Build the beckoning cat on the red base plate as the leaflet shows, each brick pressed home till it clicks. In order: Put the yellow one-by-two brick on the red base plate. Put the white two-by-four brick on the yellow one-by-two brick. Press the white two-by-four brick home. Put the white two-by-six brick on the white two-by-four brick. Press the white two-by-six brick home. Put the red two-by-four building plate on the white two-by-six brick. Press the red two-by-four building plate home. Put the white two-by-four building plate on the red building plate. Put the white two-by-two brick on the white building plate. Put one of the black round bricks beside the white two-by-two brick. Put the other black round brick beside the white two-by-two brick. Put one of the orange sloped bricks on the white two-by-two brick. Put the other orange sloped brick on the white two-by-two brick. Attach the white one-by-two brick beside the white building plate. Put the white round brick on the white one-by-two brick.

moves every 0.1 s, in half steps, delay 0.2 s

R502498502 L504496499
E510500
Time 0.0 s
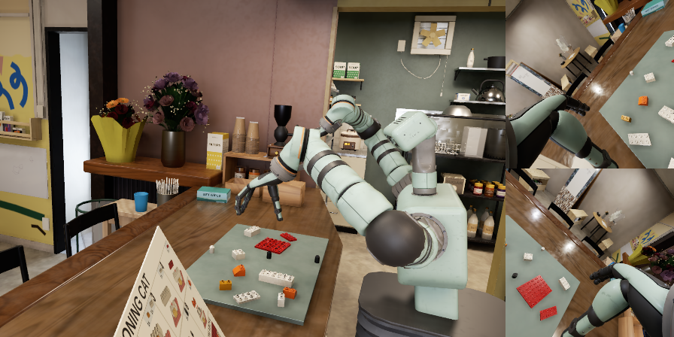C511 R552550568500600500407500538081t513490603i518589604m503590605e617525618 L509569466500600500593500462081t513510603i518411604m503410605e563553396

L502498502 E535500
L502498502 E568500
E596500
E608500
R504496500 E600500
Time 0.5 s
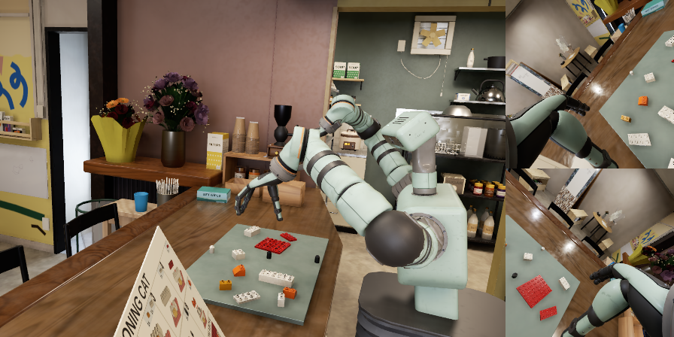C511 R552550568500600500407500538081t513490603i518589604m503590605e617525618 L509569466500600500593500462081t513510603i518411604m503410605e562553396

E573500
hold
hold
hold
R504498502
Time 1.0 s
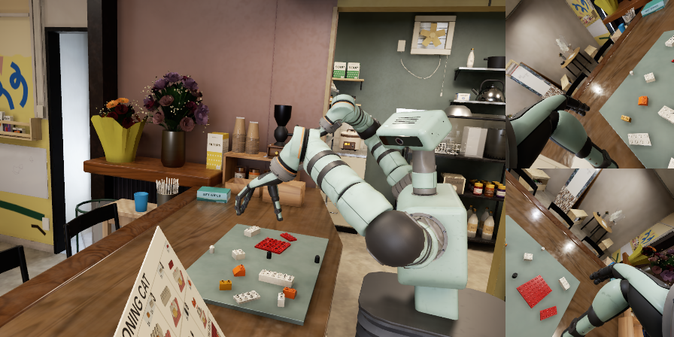C511 R552550568500600500407500538081t513490603i518589604m503590605e617524618 L509569466500600500593500462081t513510603i518411604m503410605e563553396

hold
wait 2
R504492500 L504492500
R506478501e509480495 L507478499e500486500
R507462499501500503500e514460493 L507462499501500503500e500472500
R509448499e517448490 L507448499e495464502
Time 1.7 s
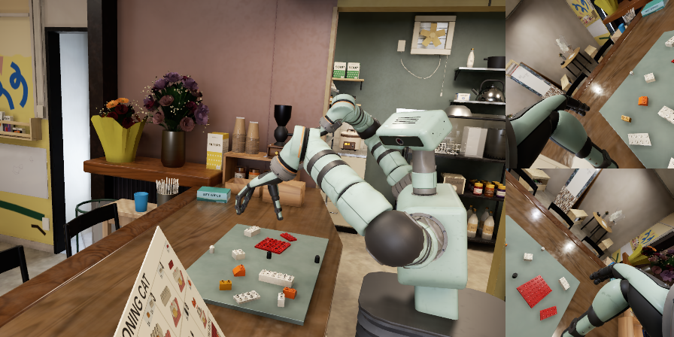C511 R552549568501600500407501538081t513490603i518589604m503590605e617524618 L509568466500600500593500462081t513510603i518411604m503410605e562553396

R507446499e514448488 L507446499e489466506
R502452501e508454491 L504450502e489468506
R499460502e507458494 L498460504e491466505
R498460504e509456495 L498460504e497462503
R500458504e509454493 L501458503e499458502
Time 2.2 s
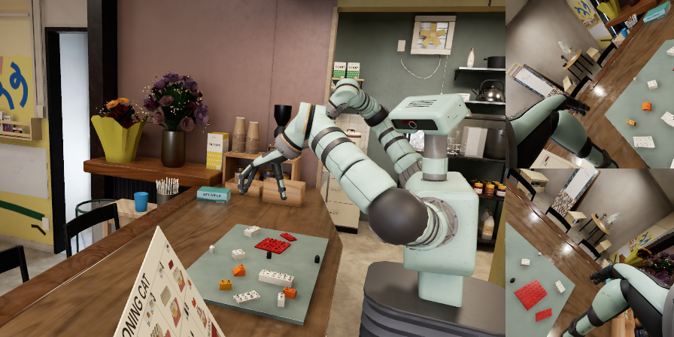C511 R553537568499600501407499538081t513490603i518589604m503590605e621511615 L510555465499600501593501462081t513510603i518411604m503410605e562544396

R504458502e507456494 L502456501e499458502
R504466502498500499500e504460495 L502464501498500499500e502458501
R501482503e503470499 L502480501e502466501
R498496504 L501494503e500486500
hold
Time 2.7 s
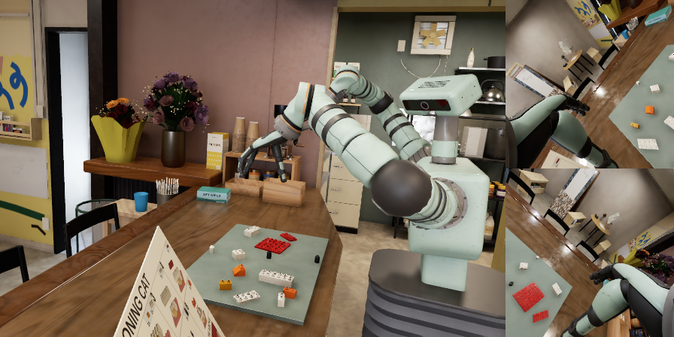C511 R552526568500600500407500538081t513490603i518589604m503590605e624499613 L509545465500600500593500462081t513510603i518411604m503410605e562532396

hold
hold
hold
B500498500
B500489502
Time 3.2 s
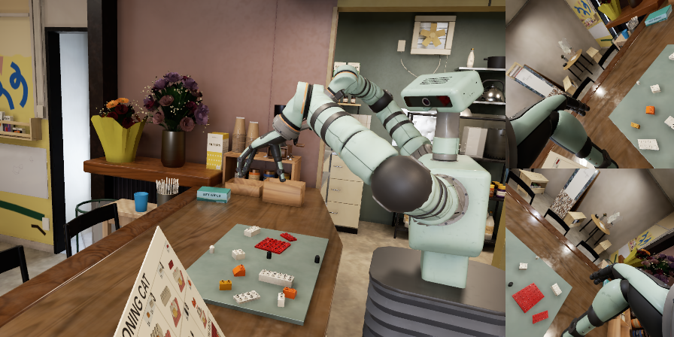C511 R551526568500600500407500538081t513490603i518589604m503590605e624498614 L509545466500600500593500462081t513510603i518411604m503410605e562530396

B501477504
B502465506
B503455507
B503446508
L505494509500500500500 B503440510
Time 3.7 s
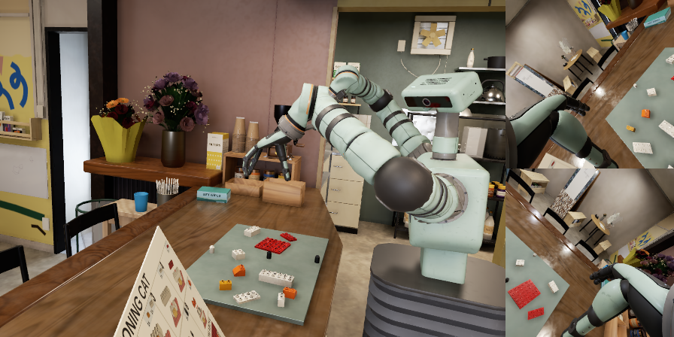C511 R554526577500600500407500536081t513490603i518589604m503590605e626498623 L513545473500600500593500464081t513510603i518411604m503410605e566530404

L503496499 B504437511
B504437510
B503440509
B503446509
R502496496 B503454508
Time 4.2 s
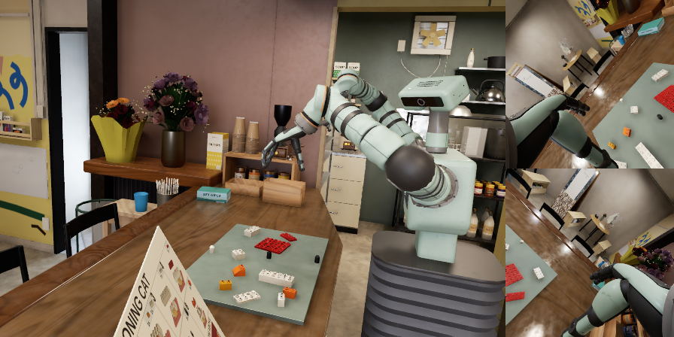C511 R563526607500600500406500533081t513490603i518589604m503590605e632497653 L525545502500600500594500467081t513510603i518411604m503410605e581530432

B502463506
B501474504
B500487502
hold
hold
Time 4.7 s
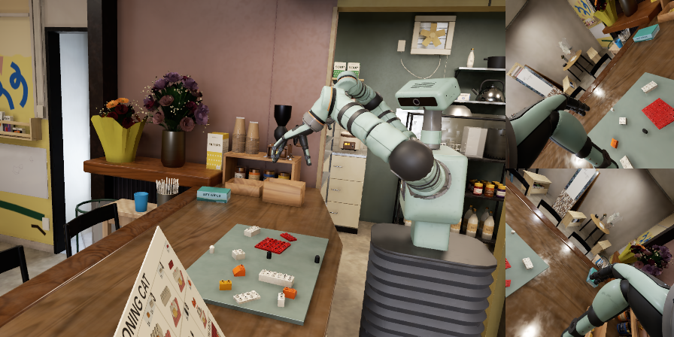C511 R567526626500600499405500531081t513490603i518589604m503590605e635497674 L532544520500600499595500469081t513510603i518411604m503410605e590530453

hold
hold
hold
hold
hold
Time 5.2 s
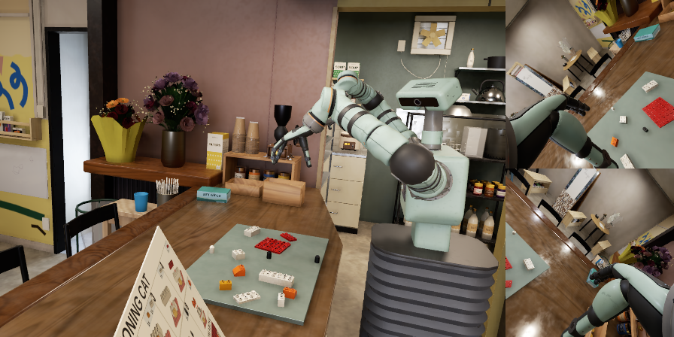C511 R567526623500600500405500531081t513490603i518589604m503590605e635497675 L532545518500600500595500469081t513510603i518411604m503410605e591530453

hold
hold
hold
Lm500501500
Li498500500m500516499
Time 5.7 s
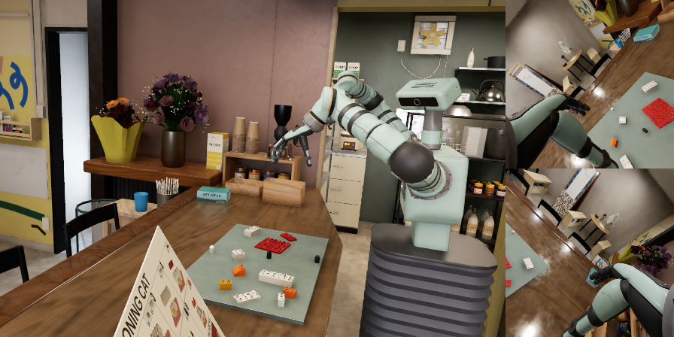C511 R567526624500600500405500531081t513490603i518589604m503590605e635497675 L532545519500600500595500469081t513510603i518411604m503410605e591530454

Li497500500m500537488
Li496500500m501547468
Li497500500m502536463
Lm501516473
Li499500500
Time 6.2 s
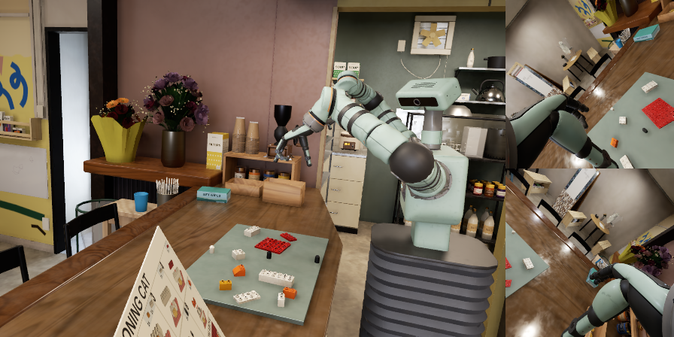C511 R567526624500600500405500531081t513490603i518589604m503590605e635497675 L532545519500600500595500469065t513510603i514411604m504455585e591530453

Lm500502494
Li500501500m500500496
L498500499500494500500t500494501i500506501
L493508492500486500500t500489501i500511501
L480520483500470500500t500488501i500514501
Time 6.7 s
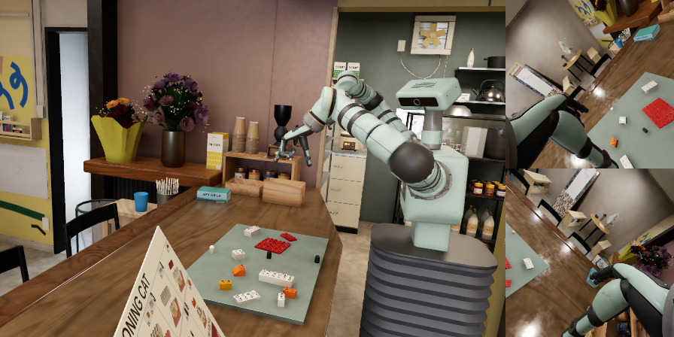C511 R567526624500600500405500531081t513490603i518589604m503590605e635497675 L532545519500600500595500469060t513511603i513412604m505464564e591530453

L466532471500450500500t500487500i500513500
L454542462500438500500t500488500i500512500
L449548460499432502500t500488500i500512500
L448548457499428502500t500496500i500501500
L448548457499428502500t500490499i500509499m500500498
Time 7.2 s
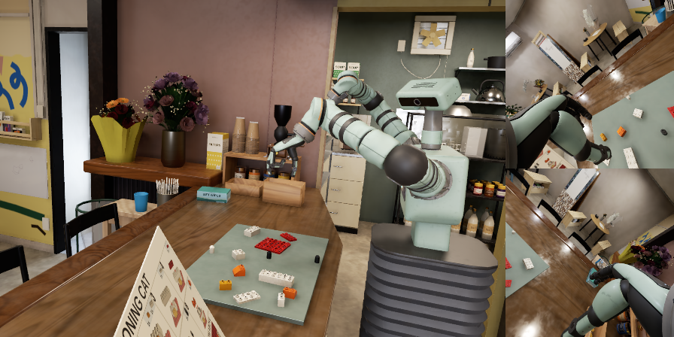C511 R567526624500600500405500531081t513490603i518589604m503590605e635497675 L523554511501600501599499511032t513492605i513432605m505463563e588532455

L448550457497428501500t499500500i500503500m500500499
L448550457497428501500t500497500i500504500
L448548457499428502500t500498500i500502500
L448548457499428502500t501483497i501516496m500500499
L448548457497428501500t500498500i499501500m500500501
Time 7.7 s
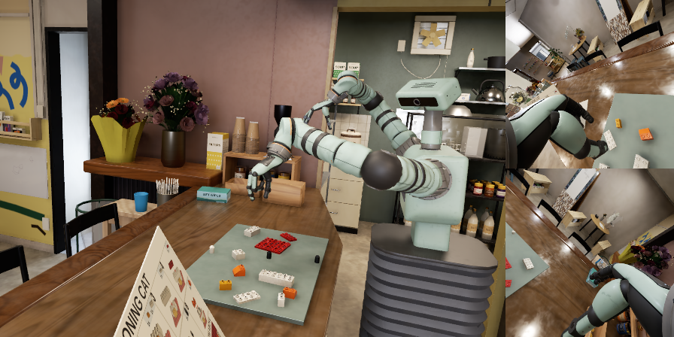C511 R567526624500600500405500531081t513490603i518589604m503590605e635497675 L508569499501600501571499571022t513486604i513439605m505463562e578537462

L448550457497428501500t500493499i500505499m501500500
L453558461499432502500t499506501i499492502m500500501
L457568466499440502500t500504501
L468586472499452502500
L479606480499466502500
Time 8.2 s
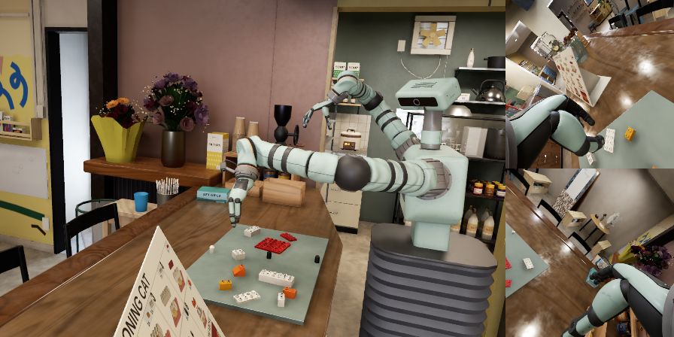C511 R567526624500600500405500531081t513490603i518589604m503590605e635497675 L493584487501600501512499599013t513479604i513443605m505463562e565542476

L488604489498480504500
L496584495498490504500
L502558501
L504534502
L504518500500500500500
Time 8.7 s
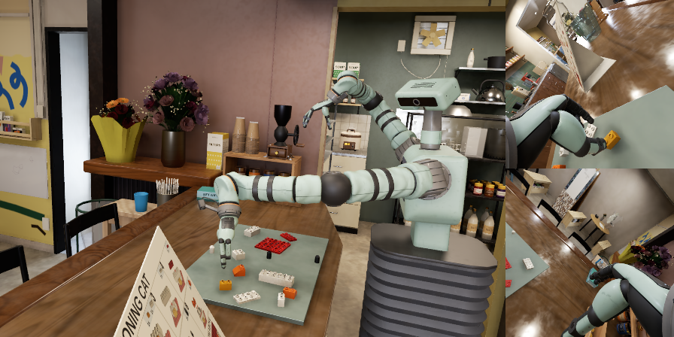C511 R567526624500600500405500531081t513490603i518589604m503590605e636497675 L488610483500600500489500599018t513482605i513440606m505463562e558556489

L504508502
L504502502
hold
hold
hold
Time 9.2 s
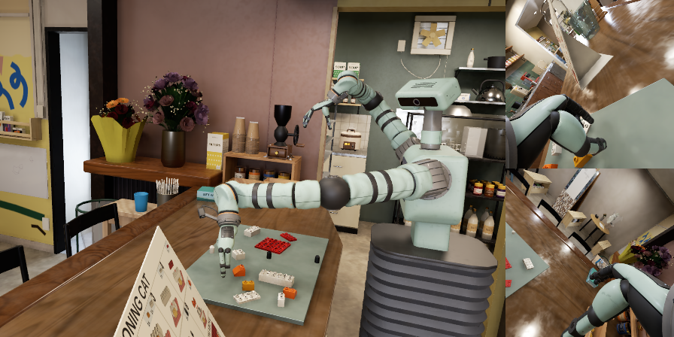C511 R567526624500600500405500531081t513490603i518589604m503590605e636497675 L488614483500600500489500599018t513482605i513440606m505463562e558559491

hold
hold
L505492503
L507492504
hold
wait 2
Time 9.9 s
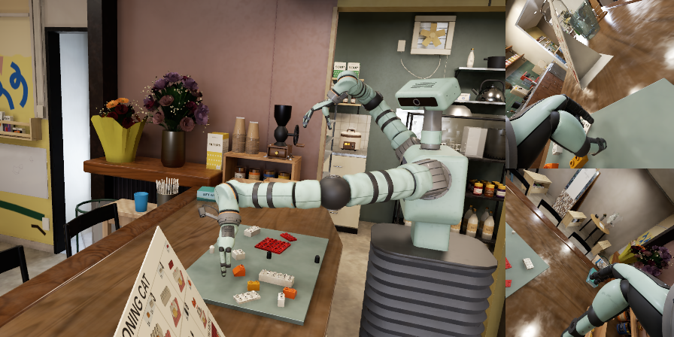C511 R567526624500600500405500531081t513490603i518589604m503590605e636497675 L488614483500600500489500599018t513482605i513440606m505463562e558559490

L509492500500510500500
L516488499500522500500
L524486497500540500500
L533486497500558500500
L540484496500568500500
L544486498500572500500
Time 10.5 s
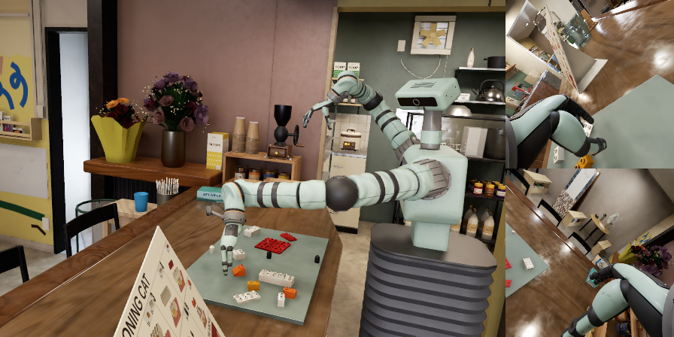C511 R567526624500600500405500531081t513490603i518589604m503590605e636497675 L491613483500600500506500600018t513482605i513440606m505463562e562557481

L541486499501574498500
L541486499503574499500
L541486499503574499500
L541488499501574498500
L539490498500572500500
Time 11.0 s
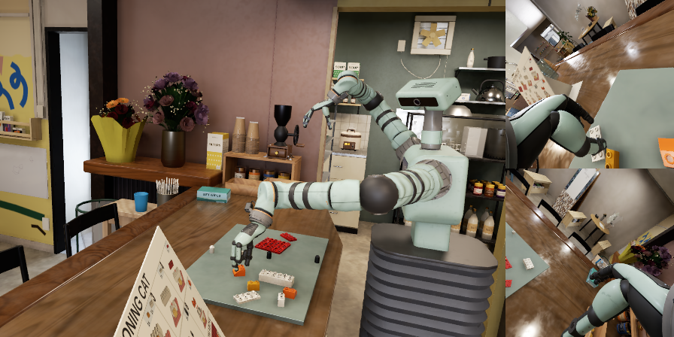C511 R567526624500600500405500531081t513490603i518589604m503590605e635497675 L501610482500600500567500574018t513482605i513440606m505463562e579550459

L537494499502568501500
L528502499502554501500
L519512499500536500500
L510518498501518498500
L504520500
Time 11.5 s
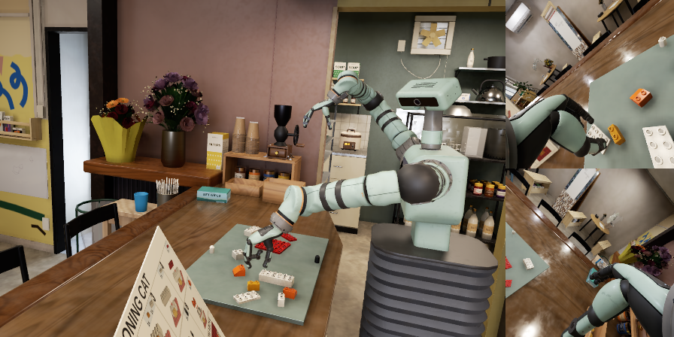C511 R567526624500600500405500531081t513490603i518589604m503590605e635497675 L511609482500600500598501520018t513482605i513440606m505463562e594540449

L502514501
L502506501
L504500502
hold
hold
